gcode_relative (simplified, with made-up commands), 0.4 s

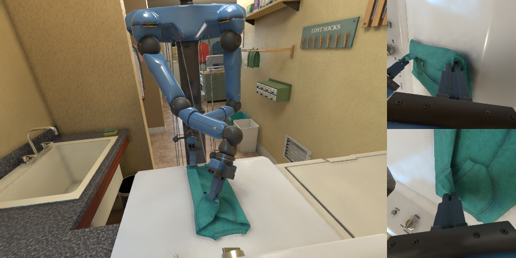R 638 -12 1003, 42 -42 -80, -29 78 -56, 3. L 395 -62 974, 78 -12 -62, -61 10 -78, 3. Base. Camera 1113 -103 1478, -91 7 -40, 11 99 -7

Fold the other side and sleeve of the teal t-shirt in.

T1 G91 G1 X-0.3 Y5.4 Z-1.9 A-1.4 B0.0 C0.6 S1.9
T2 G91 G1 X0.7 Y1.4 Z-2.3 A-2.9 B1.8 C4.1 S0.7
